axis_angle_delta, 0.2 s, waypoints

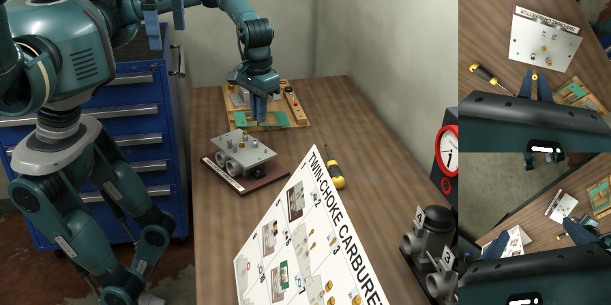R 389 -148 411, 0 0 -100, 0 100 0, 110. L 522 34 149, 0 1 -100, -78 63 1, 11. Base. Camera 738 -925 674, -25 80 -54, 96 26 -5

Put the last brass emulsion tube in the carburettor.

right position: 0.0 0.0 0.0
left position: -0.5 -2.1 -1.6; rotation: -0.04 -0.02 -1.00 1.7; gripper: 0.9
base: 0.0 0.0 0.0
